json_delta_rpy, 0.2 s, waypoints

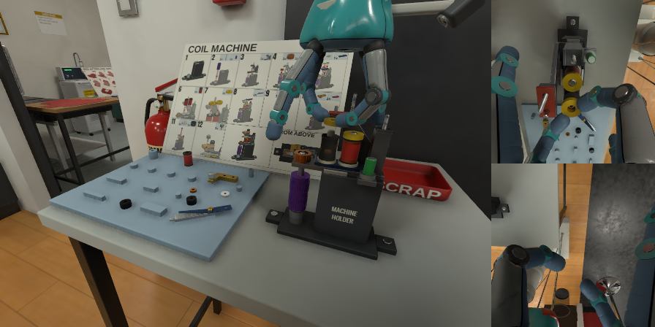R 403 -251 252, 0 0 -100, -69 -73 0, 27, tips 0 -20 111, 94 0 110, 0 20 111, -94 0 110. L 431 38 153, -1 0 -100, -69 -72 1, 15, tips 0 14 111, 77 0 122, 0 -14 111, -75 0 122. Base. Head 22 24. Camera 162 35 216, 85 34 -41, 37 -93 0

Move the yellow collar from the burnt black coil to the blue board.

{"right": {"thumb": {"thumb_x": 0.0, "thumb_y": 0.1, "thumb_z": 0.0}, "index": {"index_x": 2.7, "index_y": 0.0, "index_z": -2.7}, "middle": {"middle_x": 0.0, "middle_y": -0.5, "middle_z": -0.2}, "ring": {"ring_x": -2.0, "ring_y": 0.0, "ring_z": -1.8}}, "left": {"position": {"x": -0.3, "y": 0.5, "z": 5.6}, "grip": 0.00, "thumb": {"thumb_x": 0.0, "thumb_y": -5.0, "thumb_z": -3.0}, "index": {"index_x": -0.3, "index_y": 0.0, "index_z": 0.1}, "middle": {"middle_x": 0.0, "middle_y": 9.0, "middle_z": -6.0}, "ring": {"ring_x": -0.1, "ring_y": 0.0, "ring_z": -0.1}}, "base": {"forward": 0.1, "left": 0.0, "turn_left": 0.0}}
